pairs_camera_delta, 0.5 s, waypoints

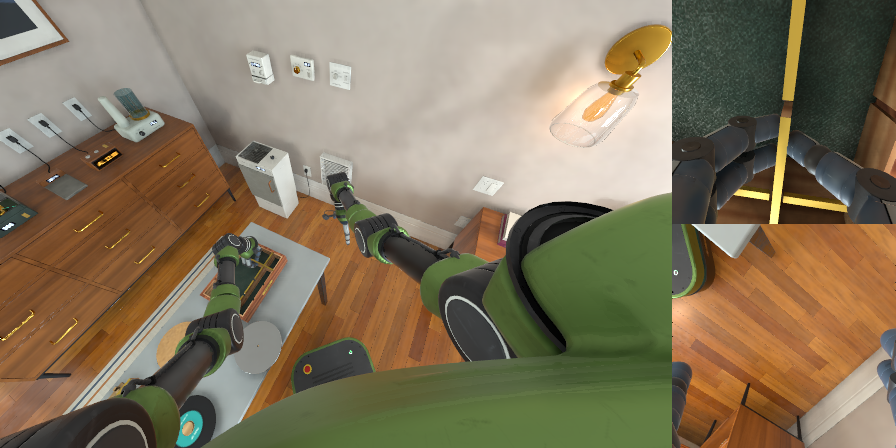R 28 19 1017, 0 54 84, -32 -80 52, 126, tips 0 -75 146, 12 74 147, -12 74 147. L -367 168 1017, -4 61 79, 42 -71 57, 0, tips 0 8 144, 12 -9 146, -12 -9 146. Base. Camera 1010, 0 -54 -84

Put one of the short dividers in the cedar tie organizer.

R: position x=+0 y=+0 z=+0 | L: position x=+0 y=+1 z=+1 rotation rx=+0.1 ry=+0.0 rz=+0.0 grip=+2 thumb thumb_x=+0 thumb_y=+2 thumb_z=+0 index index_x=+0 index_y=-2 index_z=+0 middle middle_x=+0 middle_y=-2 middle_z=+0 | base forward=+0 left=+0 turn_left=+0.0
